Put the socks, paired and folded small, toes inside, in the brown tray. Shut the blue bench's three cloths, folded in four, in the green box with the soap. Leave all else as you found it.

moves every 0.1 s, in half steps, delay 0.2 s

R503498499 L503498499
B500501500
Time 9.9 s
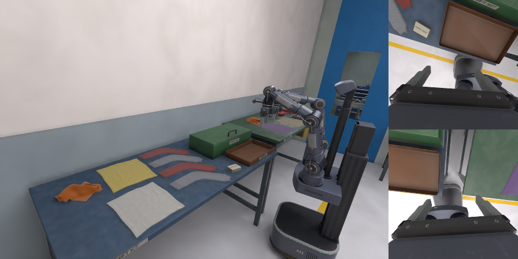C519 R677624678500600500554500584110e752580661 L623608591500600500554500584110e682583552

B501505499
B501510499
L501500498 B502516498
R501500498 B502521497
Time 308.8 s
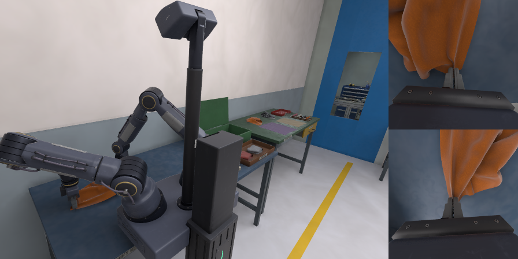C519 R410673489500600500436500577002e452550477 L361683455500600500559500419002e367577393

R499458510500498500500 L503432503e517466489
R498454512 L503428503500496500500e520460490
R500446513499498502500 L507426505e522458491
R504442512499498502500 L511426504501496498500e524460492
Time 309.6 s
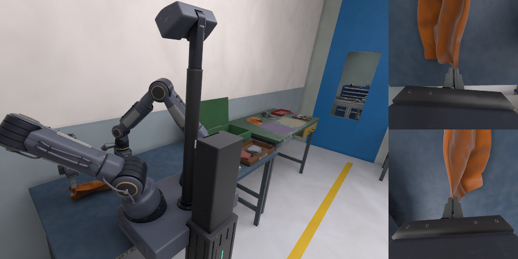C519 R409653493499600499434500575002e463540479 L362654457501600501563500422002e376561388

R516422520497498503500 L523416512503496497500
R516422520499498504500 L526420511501496496500
R518434521499498502500 L526432511501496496500
R518440521499498502500 L527438514
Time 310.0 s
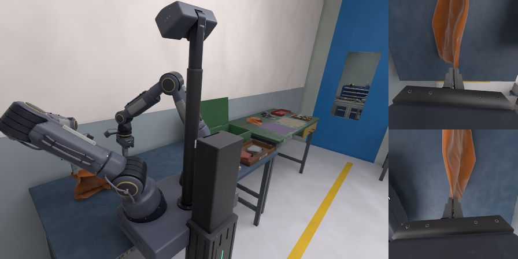C519 R412636497497600497433500574002e474532482 L366637459503600503565500424002e383552386

R525452519497498501500 L531448513503496499500
R532456518 L538454513
R541460516 L545460510500496500500
R547460517500498500500 L552460510e521480501
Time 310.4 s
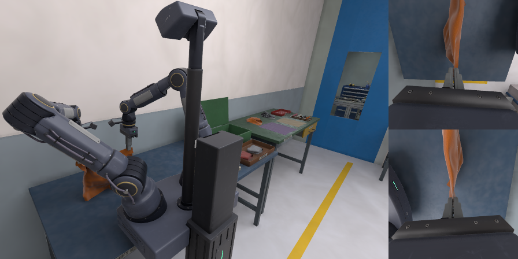C519 R416625502496600496432500573002e483528485 L372625462504600504567500426002e388546386

R555462517 L560460510500498500500
R562464515499498502500 L564464512501498498500
R565466514 L568464511501498498500
R566468512498498499500 L569468509501498498500
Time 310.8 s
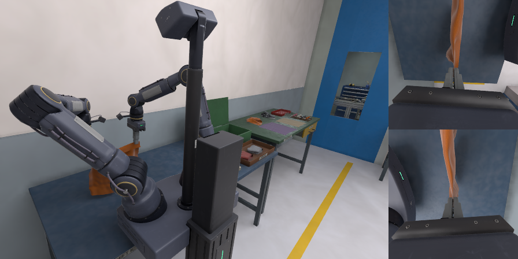C519 R426617505496600496431500572002e494524487 L383617464504600504568500427002e394541386

R564470512e565492508 L567470509
R562474509500498500500e567496509 L565474508501496498500
R559480508500498500500 L559478508
R554482508 L553484506
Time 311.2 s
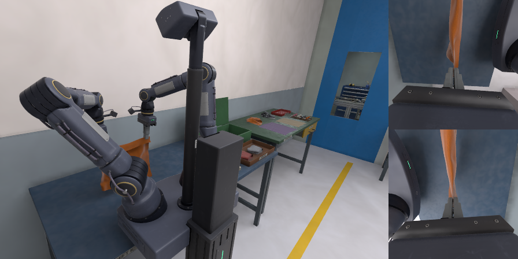C519 R439610508495600495430500572002e509521490 L396610466505600505569500428002e401536387

R545486505 L547488506500500500500
R535492504 L537492502
R521496501 L523496502
L509498499
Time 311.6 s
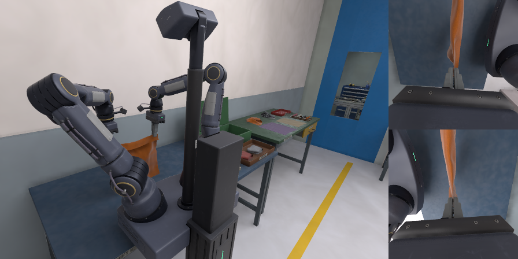C519 R449607509495600495430500571002e522521493 L407607467505600505570500429002e405533388

hold
R501498498500498500500
R503498499
hold
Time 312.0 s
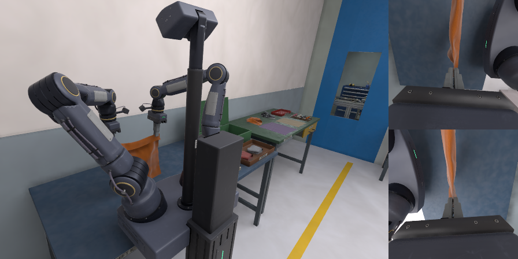C519 R450607509495600495430500571002e524522493 L408607467505600505570500429002e406532388

hold
hold
hold
hold
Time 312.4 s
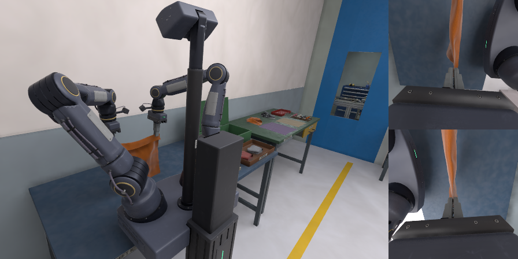C519 R450607509495600495429500571002e524522493 L408607467505600505570500429002e406532388

hold
hold
R502516501 L502516501
R500534500503500499500 L500534500499500502500
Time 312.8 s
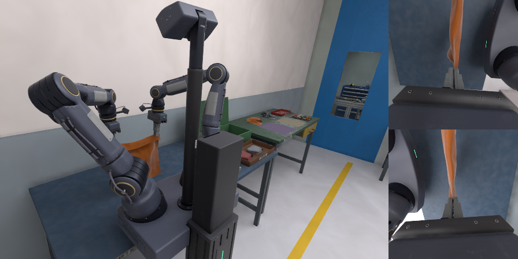C519 R450607509495600495429500571002e524522493 L408607467505600505570500429002e406532388

R497548501 L497546503
R494548504503500499500 L494548504499500502500
R490550511 L490550511
R486548516 L486548516e452530528
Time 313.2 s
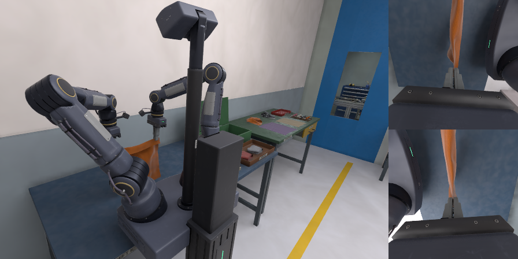C519 R450613510496600496429500571002e521521493 L408613468504600504570500429002e402534390

R479546522 L479546522
R474546527 L474546527
R468546531 L468546531
R467546533e428516507 L467546533
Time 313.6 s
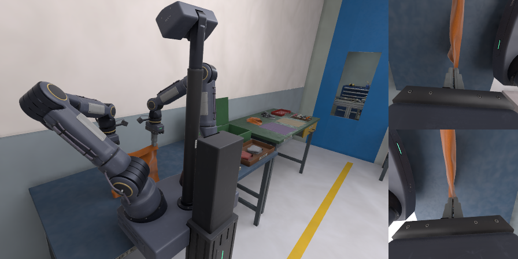C519 R447624513497600496429500571002e510522492 L405623471504600504570500429002e393540395

R467546535e428520511 L467546535
R464546536 L464546536
R461546539 L461544537
R463544540 L461542537
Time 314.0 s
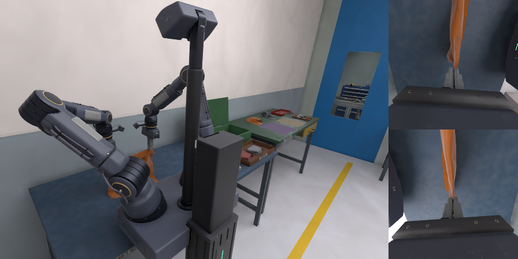C519 R440633520497600496429500571002e495525494 L398633478504600504570500429002e384547403

R463540540 L463542540
R461538539 L463540540499498502500e471546541
R461536539 L461536539
R460536541 L458536540
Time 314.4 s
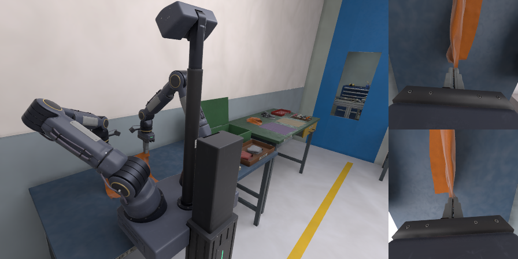C519 R430644529497600496429500571002e482531500 L388644487504600504570500429002e378556412

R457538544 L457536544
R454538545 L454536545
R454536545e453552526 L454536545
R455532544e455552525 L455534544
